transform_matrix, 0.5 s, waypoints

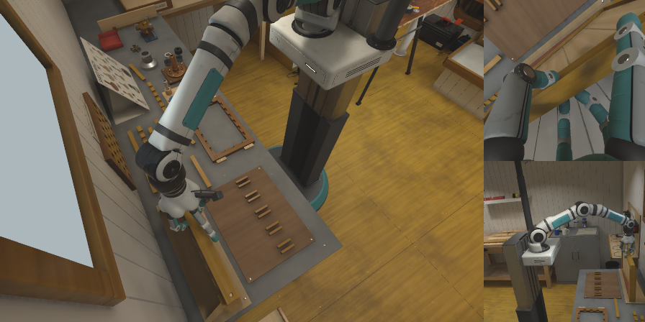R 703 318 327, 0 10 -100, 100 1 0, 31, tips 0 -25 146, 96 -31 142, 14 18 145, -13 18 145, -89 -30 145. Base. Camera 688 615 993, -25 -48 -84, -86 51 -3
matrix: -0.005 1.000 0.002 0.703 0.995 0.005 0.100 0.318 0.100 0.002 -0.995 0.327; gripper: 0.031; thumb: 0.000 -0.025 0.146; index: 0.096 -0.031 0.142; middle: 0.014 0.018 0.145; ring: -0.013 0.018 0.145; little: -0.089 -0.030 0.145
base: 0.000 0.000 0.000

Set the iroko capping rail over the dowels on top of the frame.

matrix: -0.007 1.000 0.000 0.702 0.995 0.007 0.099 0.317 0.099 0.001 -0.995 0.337; gripper: 0.035; thumb: 0.000 -0.028 0.145; middle: 0.015 0.019 0.146; ring: -0.015 0.019 0.146; little: -0.089 -0.029 0.145
